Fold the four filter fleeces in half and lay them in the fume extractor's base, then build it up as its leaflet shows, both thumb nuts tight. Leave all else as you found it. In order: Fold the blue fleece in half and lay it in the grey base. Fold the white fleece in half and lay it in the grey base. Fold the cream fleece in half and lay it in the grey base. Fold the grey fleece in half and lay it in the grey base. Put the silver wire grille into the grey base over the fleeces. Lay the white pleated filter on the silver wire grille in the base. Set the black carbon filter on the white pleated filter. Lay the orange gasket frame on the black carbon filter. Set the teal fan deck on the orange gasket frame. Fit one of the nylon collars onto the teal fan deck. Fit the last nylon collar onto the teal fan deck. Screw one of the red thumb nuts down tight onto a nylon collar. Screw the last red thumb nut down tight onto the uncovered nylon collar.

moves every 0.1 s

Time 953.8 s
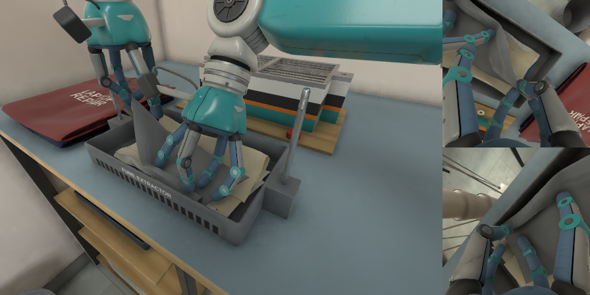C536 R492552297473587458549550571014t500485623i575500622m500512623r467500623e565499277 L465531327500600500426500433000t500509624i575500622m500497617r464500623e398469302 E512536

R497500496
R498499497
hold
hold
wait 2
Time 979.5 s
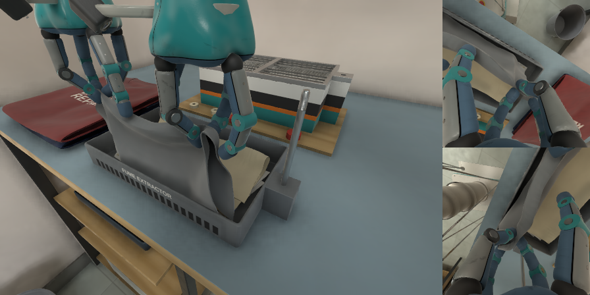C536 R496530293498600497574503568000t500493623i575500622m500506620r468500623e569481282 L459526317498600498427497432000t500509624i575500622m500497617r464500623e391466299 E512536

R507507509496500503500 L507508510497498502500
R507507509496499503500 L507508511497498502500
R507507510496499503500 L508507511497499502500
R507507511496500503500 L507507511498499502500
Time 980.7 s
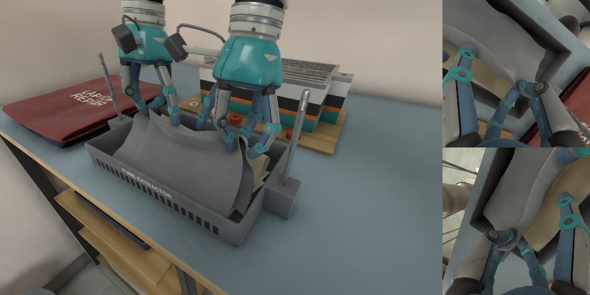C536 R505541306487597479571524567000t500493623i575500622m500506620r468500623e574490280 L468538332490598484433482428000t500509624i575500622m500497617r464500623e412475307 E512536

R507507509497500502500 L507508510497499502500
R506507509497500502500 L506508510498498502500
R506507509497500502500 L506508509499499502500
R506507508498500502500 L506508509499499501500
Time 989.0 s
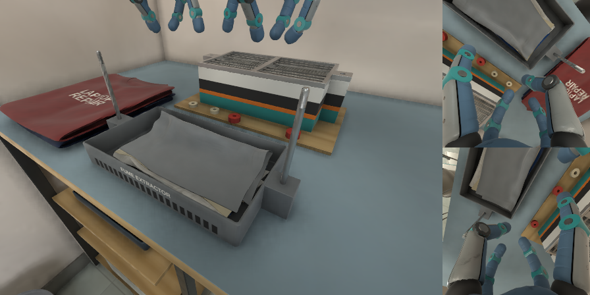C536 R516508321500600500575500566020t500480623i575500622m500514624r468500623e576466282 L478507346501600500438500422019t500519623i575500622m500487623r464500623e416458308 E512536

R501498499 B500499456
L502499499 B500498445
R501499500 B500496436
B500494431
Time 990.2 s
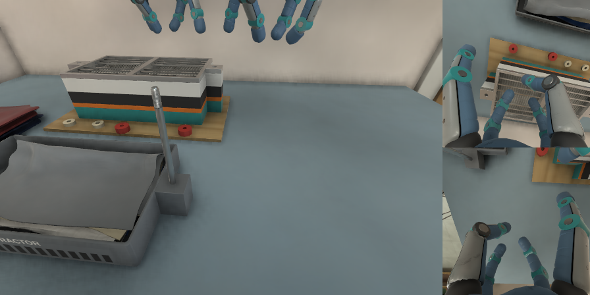C536 R517508326500600500575500566020t500480623i575500622m500514624r468500623e577466287 L479506352500600500437500422019t500519623i575500622m500487623r464500623e417457314 E512536

hold
R500499500 L500499499
hold
hold
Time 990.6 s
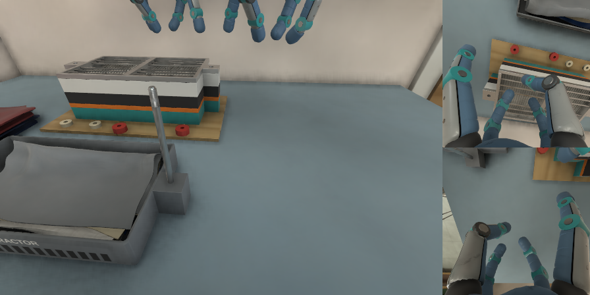C536 R515508322500600500576500565020t500480623i575500622m500514624r468500623e575465283 L477506348500600500437500422019t500519623i575500622m500487623r464500623e415457311 E512536

hold
hold
hold
hold
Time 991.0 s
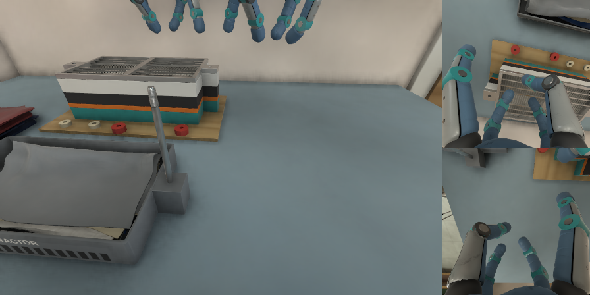C536 R515508322500600500576500565020t500480623i575500622m500514624r468500623e575465283 L477506348500600500437500422019t500519623i575500622m500487623r464500623e415457311 E512536

hold
B500500500 E509498
E533492
E565484
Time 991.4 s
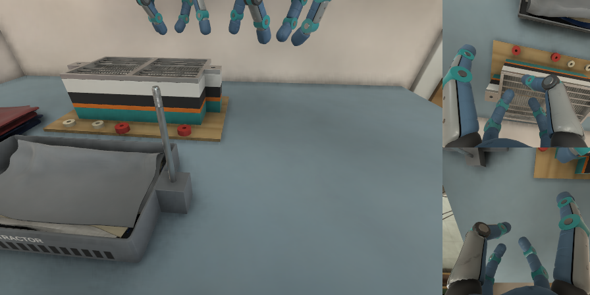C535 R517508322500600500577500564020t500480623i575500622m500514624r468500623e576465281 L479506348500600500435500424019t500519623i575500622m500487623r464500623e416457312 E514535

R498498499 L498498499 E595477
R497499501 L497500501500499500500 E609473
L497499499 E604475
R499498498 E579481
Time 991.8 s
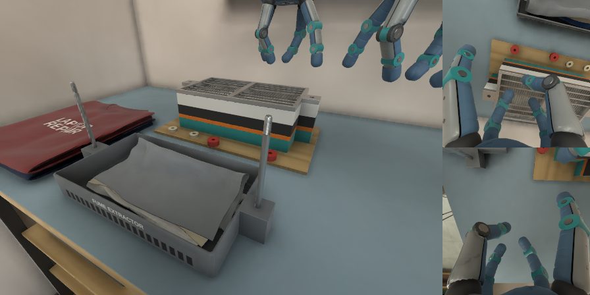C530 R551512309500600500595500532020t500480623i575500622m500514624r468500623e592470250 L526511347500600500413500452019t500519623i575500622m500487623r464500623e454462336 E538529

R501499498 L500498498
L502499500
L502499499500501500500
R500498498
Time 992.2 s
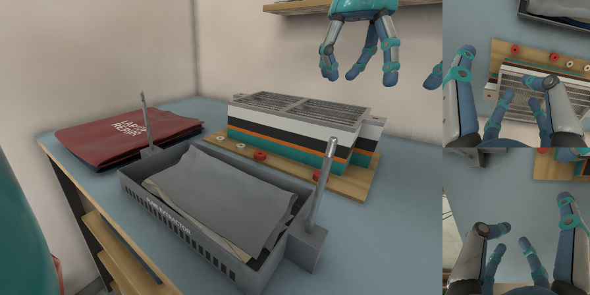C527 R568512296500600500599500511020t500480623i575500622m500514624r468500623e595470229 L552511338500600500404500472019t500519623i575500622m500487623r464500623e479462343 E547527

hold
hold
hold
R500498498 L499498502500496500500t500502500i517500490m500492500r456500496
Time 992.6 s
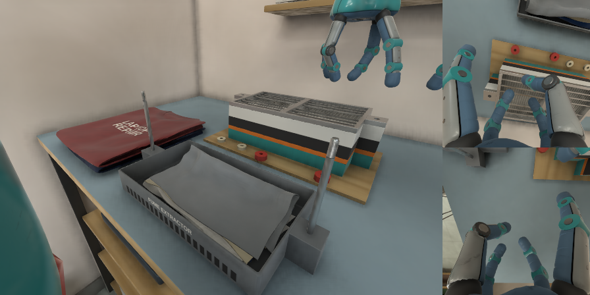C527 R569512295500600500599500510020t500480623i575500622m500514624r468500623e595470229 L552511338500600500404500473019t500519623i575500622m500487623r464500623e480462343 E547527

R500498496 L499499504500492500500r443500487
R501498493 L499499507500487500500i515500491m500492500r453500489
R502497491 L499500509500484500500i509500494r475500488
R503497490 L498500510500482500500i506500495m500498500r490500493
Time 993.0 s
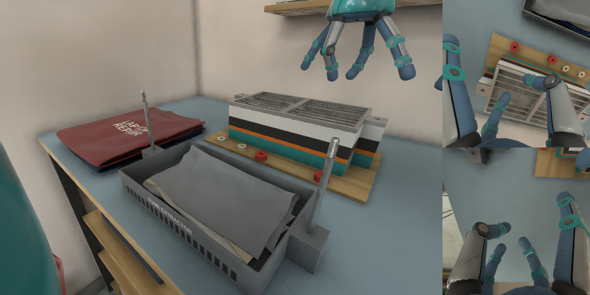C527 R569512293500600500599500510020t500480623i575500622m500514624r468500623e597470227 L552511340500600500409500459028t500521623i591500613m500480623r414500616e480462343 E547527

R502497490 L498500510500482500500r493500495
R502497491 L498500510500482500500r494500495
R502497491 L499500510500482500500i503500497
R503497491 L499500510501482500500i503500497
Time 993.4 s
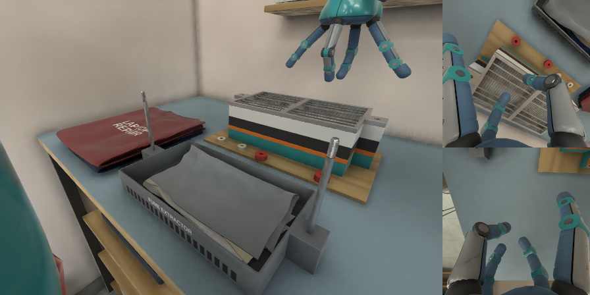C527 R571511289500600500599500510020t500480623i575500622m500514624r468500623e600471224 L552512346501600499425500433029t500521623i593500612m500478623r405500609e479462344 E547527

R503497490 L499500509501483500500
R502497490e506498493 L498500510500483500500
R502497491e507493491 L498500510500482500500
R502497491e507491491 L499500510500482500500
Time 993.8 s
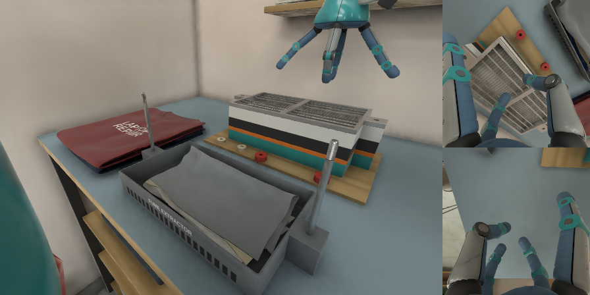C527 R572511285500600500599500510020t500480623i575500622m500514624r468500623e603470220 L552513349500600500442500418029t500521623i593500612m500478623r404500608e479463344 E547527

R502497490e506492492 L499500510500482500500
R502497491 L499499509500483500500
R502497491 L498499509500483500500
R502498490 L498501510500482500500
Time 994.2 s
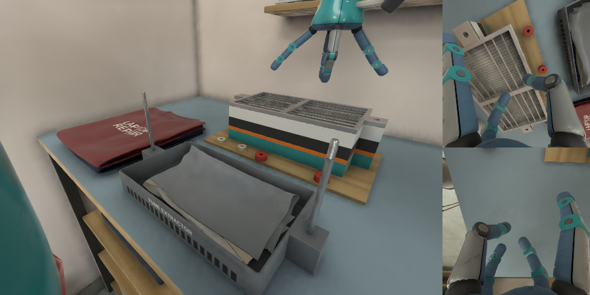C527 R573510281500600500599500510020t500480623i575500622m500514624r468500623e605468217 L551513354500600500469500405029t500521623i593500612m500478623r404500608e480463344 E547527

R503497491 L499500510500482500500
R503497491 L499500509501482500500
R502497490 L499500509501483500500
R502497490 L499500510500483500500
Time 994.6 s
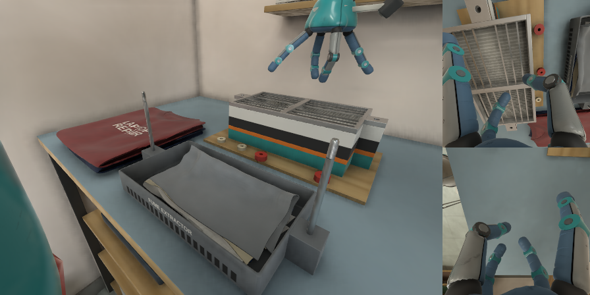C527 R575509277500600500599500510020t500480623i575500622m500514624r468500623e608467214 L551514359500600500496500400029t500521623i593500612m500478623r404500608e480463343 E547527

R502498491 L499500510500482500500
R503497491 L498500510500482500500
R502497490 L498500510500482500500
R502497489 L498503510500483500500
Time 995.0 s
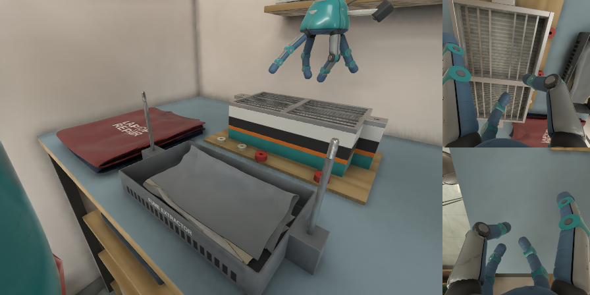C527 R576509273500600500599500510020t500480623i575500622m500514624r468500623e610467210 L551515364500600500523500403029t500521623i593500612m500478623r404500608e481464343 E547527

R503497488 L498507511500483500500
R502497487 L498511512501482500500
R502497486 L497513513501482500500
R502497485 L497515513500483500500
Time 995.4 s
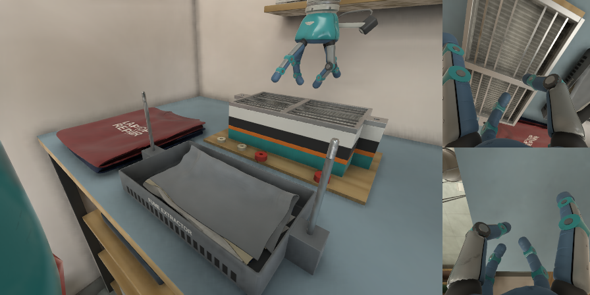C527 R577508268500600500599500510020t500480623i575500622m500514624r468500623e612467206 L550520369500600500548500412029t500521623i593500612m500478623r404500608e482466343 E547527

R503497485 L497516513500483500500
R503497486 L497515513500482500500
R502498486 L497514512500483500500
R501498488 L497512510501486500500
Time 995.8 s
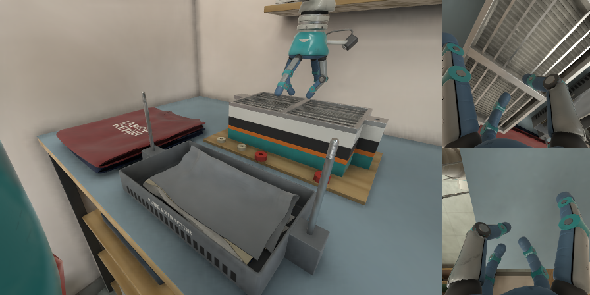C527 R579508262500600500599500510020t500480623i575500622m500514624r468500623e615467201 L549527375500600500569500427029t500521623i593500612m500478623r404500608e485471342 E547527

R501498491 L498508507501490500500
L499503504500495500500
R500498498 L499500501
hold
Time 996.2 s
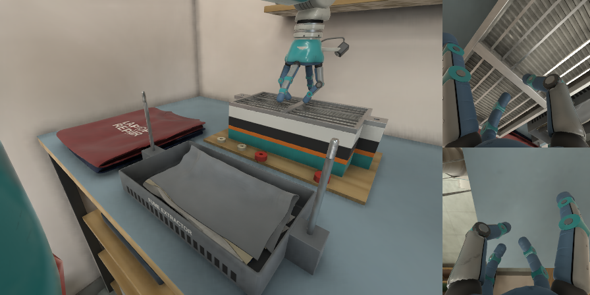C527 R579507260500600500599500510020t500480623i575500622m500514624r468500623e615467199 L549529377500600500575500434029t500521623i593500612m500478623r404500608e486472341 E547527

hold
hold
L500500499
L500502499
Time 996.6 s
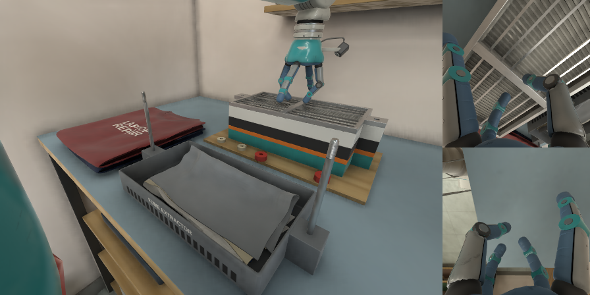C527 R579507260500600500599500510020t500480623i575500622m500514624r468500623e615467199 L549530377500600500575500434029t500521623i593500612m500478623r404500608e486472341 E547527

L499504499
L499504499
L500504499
L500504498
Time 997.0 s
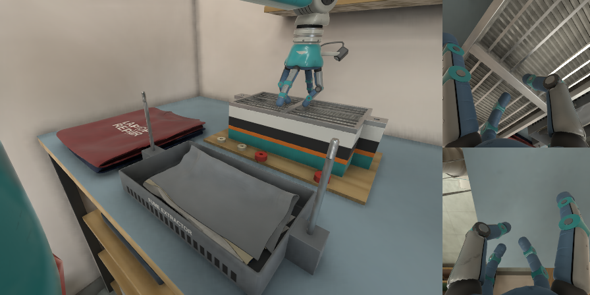C527 R579507260500600500599500510020t500480623i575500622m500514624r468500623e615467199 L549532377500600500575500434029t500521623i593500612m500478623r404500608e486474341 E547527

L500504498
L499504499
L499503499
L500502498
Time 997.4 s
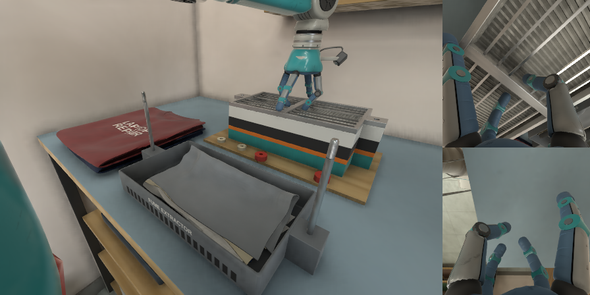C527 R579507260500600500599500510020t500480623i575500622m500514624r468500623e615467199 L549534377500600500575500434029t500521623i593500612m500478623r404500608e486475341 E547527

L500501499
hold
hold
Lt500497500m500503500
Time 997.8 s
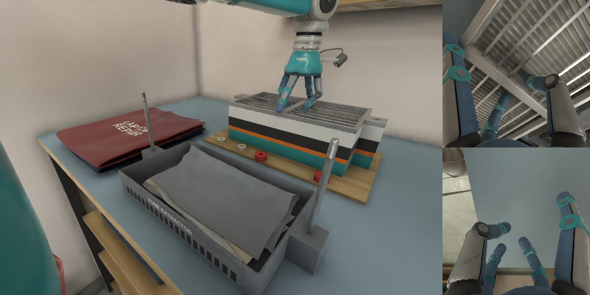C527 R579507260500600500599500510020t500480623i575500622m500514624r468500623e615467199 L549535377500600500575500434029t500521623i593500612m500478623r404500608e486475341 E547527

Lt500493501m500504501
hold
L499498499t500492500m500504501
Lt500490497m500506499
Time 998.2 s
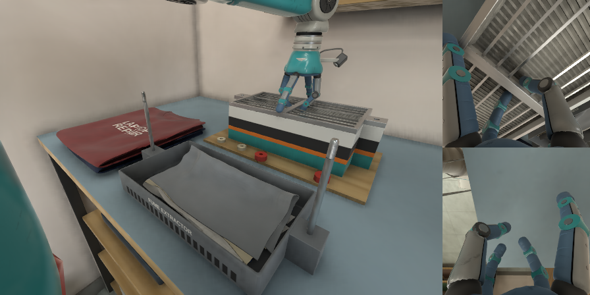C527 R579507260500600500599500510020t500480623i575500622m500514624r468500623e615467199 L549535376500600500575500434019t500514624i593500612m500482624r404500608e486475341 E547527

Lt500489497m500506499
Lt500488496m500507498
Lt500490496m500507498
Lt500489495
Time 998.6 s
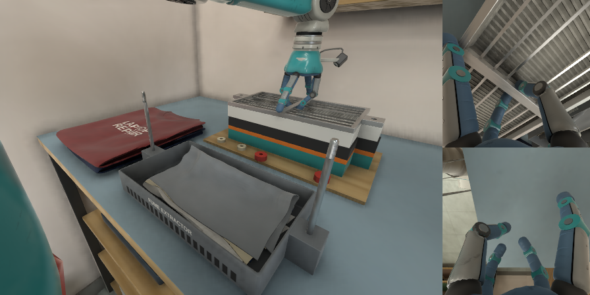C527 R579507260500600500599500510020t500480623i575500622m500514624r468500623e615467199 L549535376500600500575500434010t500507623i593500612m500484625r404500608e486475341 E547527

Lt500488494
Lt500489495m500509497
Lt500490495m500510496
Lt500491495m500511495
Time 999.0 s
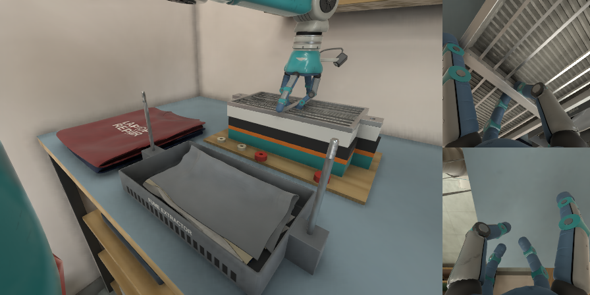C527 R579507260500600500599500510020t500480623i575500622m500514624r468500623e615467199 L549535376500600500575500434009t500505623i593500612m500482625r404500608e486475341 E547527

hold
L500498499
L500497499
L500496499
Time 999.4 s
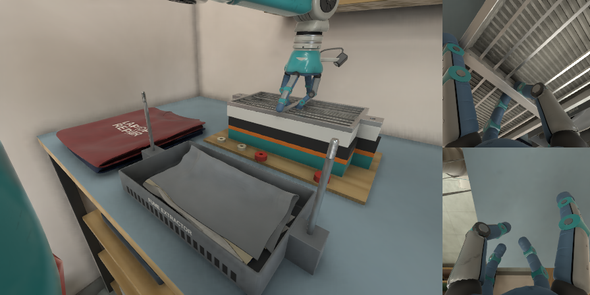C527 R579507260500600500599500510020t500480623i575500622m500514624r468500623e615467199 L549535376500600500575500434009t500505623i593500612m500482625r404500608e486475341 E547527

L499495499
L499494499
L499493500
L500494500
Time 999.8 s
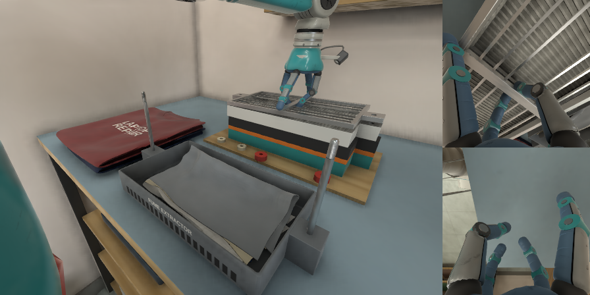C527 R579507260500600500599500510020t500480623i575500622m500514624r468500623e615467199 L549533376500600500575500434009t500505623i593500612m500482625r404500608e486474341 E547527

L499495499
L499496499
hold
hold
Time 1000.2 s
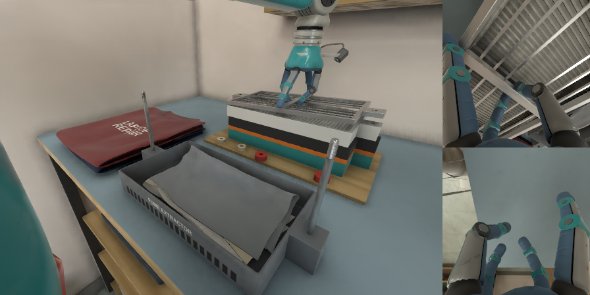C527 R579507260500600500599500510020t500480623i575500622m500514624r468500623e615467199 L549532376500600500575500434009t500505623i593500612m500482625r404500608e486474341 E547527

hold
L500496499
L500495499
L499493499
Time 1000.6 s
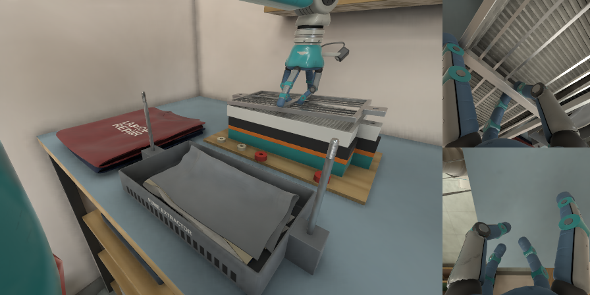C527 R579507260500600500599500510020t500480623i575500622m500514624r468500623e615467199 L549532376500600500575500434009t500505623i593500612m500482625r404500608e486473341 E547527

L499492499
L499490499
L499490499
L499490500
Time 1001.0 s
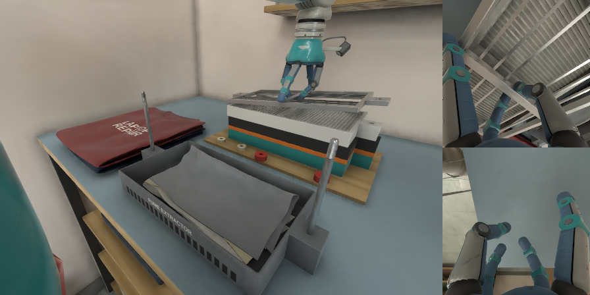C527 R579507260500600500599500510020t500480623i575500622m500514624r468500623e615467199 L549529376500600500575500434009t500504623i593500612m500482625r404500608e486472341 E547527

L499490500
L499490499
L500490499
L500492499
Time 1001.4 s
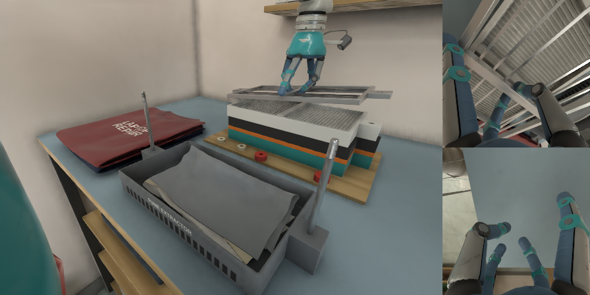C527 R579507260500600500599500510020t500480623i575500622m500514624r468500623e615467199 L549525376500600500575500434009t500504623i593500612m500482625r404500608e486470341 E547527

L500494499
hold
hold
L499498499
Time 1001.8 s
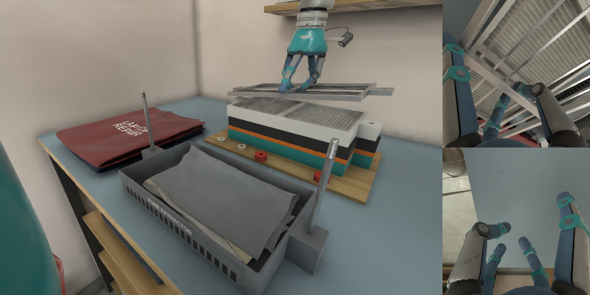C527 R579507260500600500599500510020t500480623i575500622m500514624r468500623e615467199 L549524376500600500575500434009t500504623i593500612m500482625r404500608e486470341 E547527

hold
L499497499
L498493499502500501500
L498488498503500503500
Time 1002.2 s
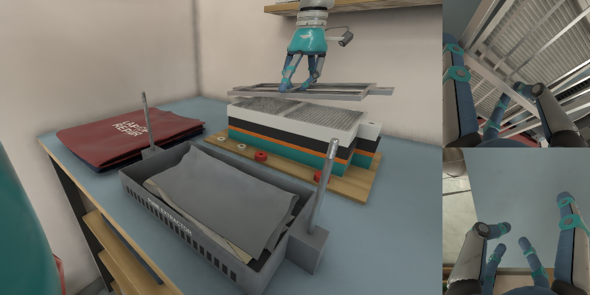C527 R579507260500600500599500510020t500480623i575500622m500514624r468500623e615467199 L549524376499600501575501434009t500504623i593500612m500482625r404500608e486469341 E547527

R499499499 L496483495505500505500
L494481492506500506500
L488482487504500505500
L483485482
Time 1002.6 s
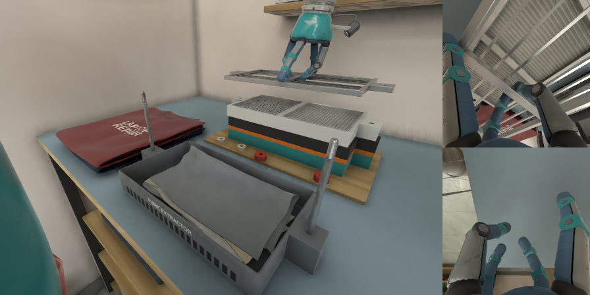C527 R579508260500600500599500510020t500480623i575500622m500514624r468500623e615467199 L546517373492599508575511434009t500504623i593500612m500482625r404500608e483464342 E547527

L479488478
L478490475
L477492473
L476494472499499500500
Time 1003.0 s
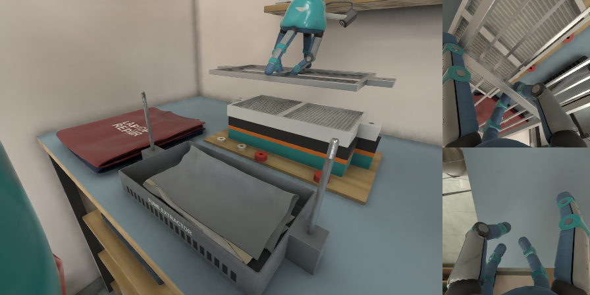C527 R579508260500600500599500510020t500480623i575500622m500514624r468500623e615467199 L537514363491599508575512435009t500504623i593500612m500482625r404500608e470460347 E547527

L474496471e471491505
L473497470
L473497469
L473498469
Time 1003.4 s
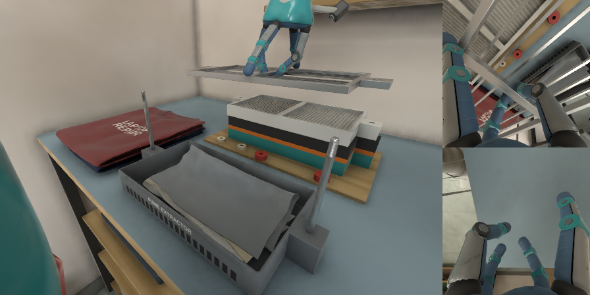C527 R579507260500600500599500510020t500480623i575500622m500514624r468500623e615467199 L526513351492599508575512435009t500504623i593500612m500482625r404500608e458457348 E547527

L473498469
L473498469
L473498470
L473498470
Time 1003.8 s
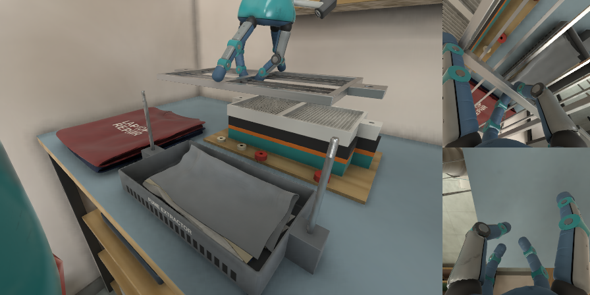C527 R579507260500600500599500510020t500480623i575500622m500514624r468500623e615467199 L514513338492599508575512435009t500504623i593500611m500482625r404500608e448455349 E547527

L475499472499499500500
L478501475
L482502479
L484503482e492496498
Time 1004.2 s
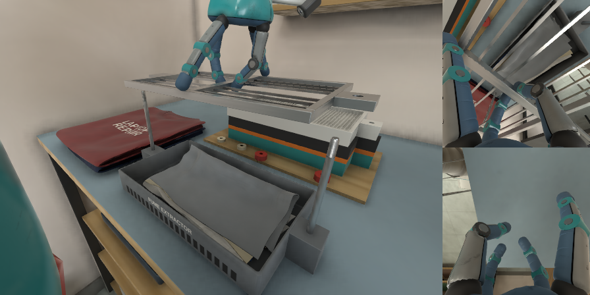C527 R579507260500600500599500510020t500480623i575500622m500514624r468500623e616467199 L505514327492599507576511436009t500504623i593500611m500482625r404500608e442454348 E547527

L485504483
L486503484
L488503487
L492502490
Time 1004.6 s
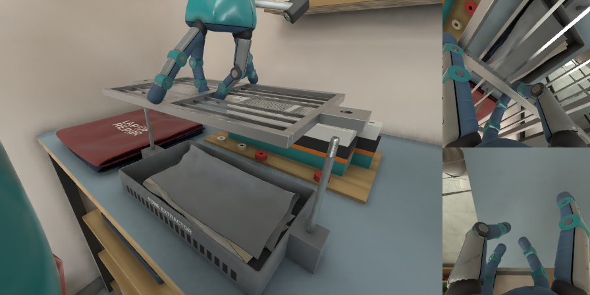C527 R579507260500600500599500510020t500480623i575500622m500514624r468500623e616467199 L499516321492599507576511436009t500504623i593500611m500482625r404500608e439453348 E547527

L496500494
hold
L499498500
hold
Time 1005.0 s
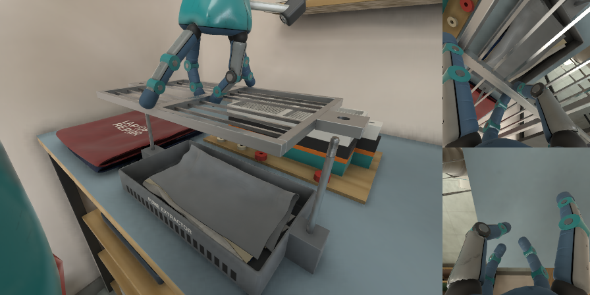C527 R579507260500600500599500510020t500480623i575500622m500514624r468500623e615467199 L498517320492599507576511436009t500504623i593500611m500482625r404500608e438453348 E547527

hold
hold
L499499500501500501500
L499501500
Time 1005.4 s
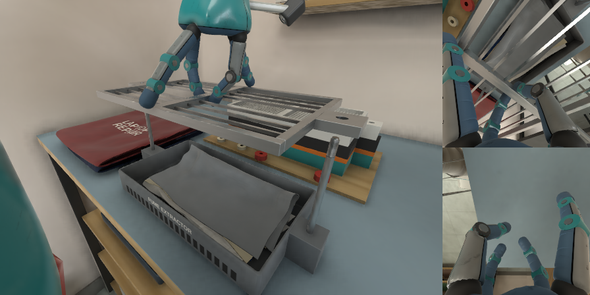C527 R579507260500600500599500510020t500480623i575500622m500514624r468500623e615467199 L498517320491599508576512436009t500504623i593500611m500482625r404500608e439453348 E547527

L499501500501500500500
L499501500501500500500
hold
L499499499
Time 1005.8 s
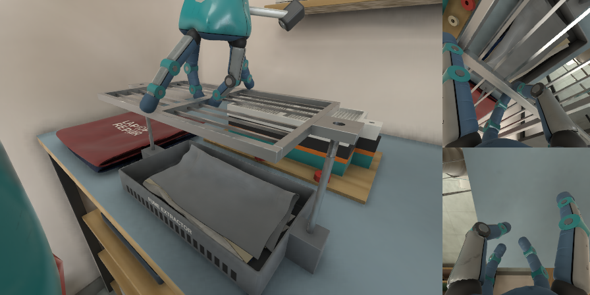C527 R579507260500600500599500510020t500480623i575500622m500514624r468500623e615467199 L498518320491599509576513436009t500504623i593500611m500482625r404500608e439454348 E547527

hold
hold
hold
hold
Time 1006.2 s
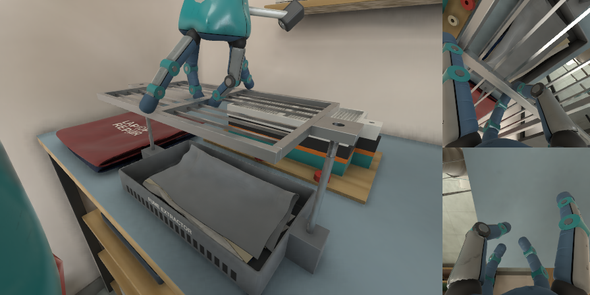C527 R579507260500600500599500510020t500480623i575500622m500514624r468500623e615467199 L498518320491599509576513436009t500504623i593500611m500482625r404500608e439454348 E547527

L499499499
L499500499
L499500499
L500501499
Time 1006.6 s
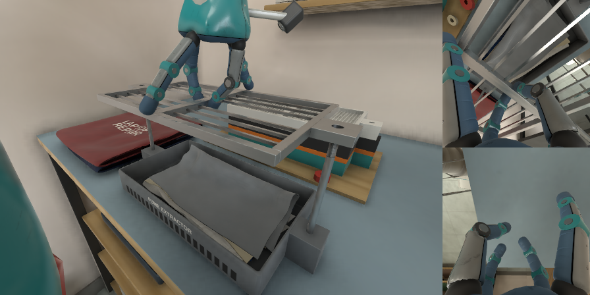C527 R579507260500600500599500510020t500480623i575500622m500514624r468500623e615467199 L497518320491599509576513436009t500504623i593500611m500482625r404500608e439454348 E547527

L500501499
L499501499
L499502499
L499502500
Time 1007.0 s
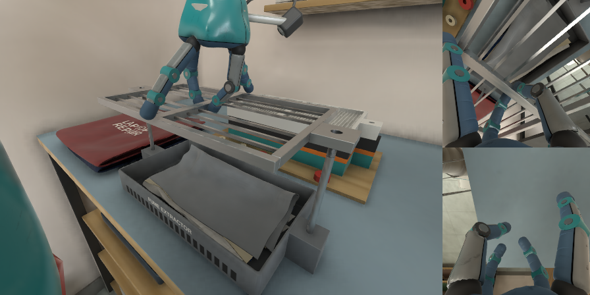C527 R579507260500600500599500510020t500480623i575500622m500514624r468500623e615467199 L497520320491599509576513436009t500504623i594500611m500482625r404500608e439455348 E547527

L499502500
L500501499
L500501499
L499502499
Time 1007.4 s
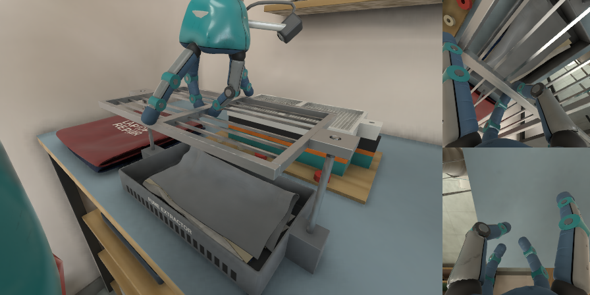C527 R579507260500600500599500510020t500480623i575500622m500514624r468500623e615467199 L498521320491599509576513436009t500504623i594500611m500482625r404500608e440456348 E547527

L499502499
hold
hold
hold
L500499500
